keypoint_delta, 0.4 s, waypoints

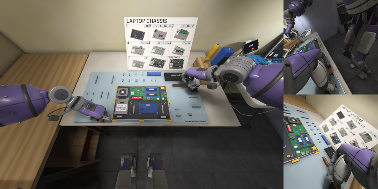R 249 427 310, -1 100 0, -49 -1 87, 5, tips 18 32 106, 18 62 108, 7 44 74, -10 40 66. L -215 508 132, -1 99 -13, -100 0 9, 23, tips 17 -20 106, 17 -72 108, 7 -43 69, -10 -40 61. Base. Head 0 60. Camera 511, 0 87 50, 100 0 0

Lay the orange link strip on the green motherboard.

R501499500497500504501501497t500501500i500500500m500500500r500500500 L503486499515499500486499503t500494499i501506498m500500496r500499496 B500500500 E495497
